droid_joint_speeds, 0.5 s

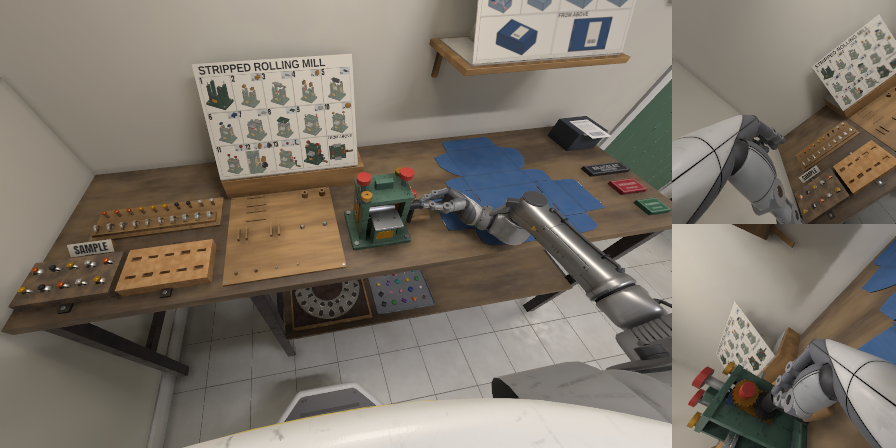R joints 6 53 -9 90 141 -47 4, 571 -328 75, 0 100 0, 100 0 -9, 0, tips 18 46 134, 25 54 135, 6 51 133, -11 45 63. L joints 0 89 46 122 95 -98 32, 434 513 447, 0 0 -100, -100 0 0, 104, tips 9 10 133, 25 -112 135, 6 -113 135, -11 -113 131. Torso joints 715. Base. Head -9 51. Camera 128 -15 599, 62 -10 -78, -16 -99 0

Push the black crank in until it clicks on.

[0.00, 0.00, 0.03, -0.06, 0.01, -0.06, -0.01, 1.00, 0.000, 0.000, 0.000, 0.000, 0.000, 0.000, 0.000, 0.000, 0.000, -0.002, 0.003, -0.004, 0.00, 0.00, 0.00, 0.00, 0.00, 0.00, 0.01, 0.00, 0.000, 0.000, 0.000, 0.000, 0.000, 0.000, 0.000, 0.000, 0.000, 0.000, 0.000, 0.000, 0.000, 0.000, 0.000, 0.003, 0.00, 0.00]
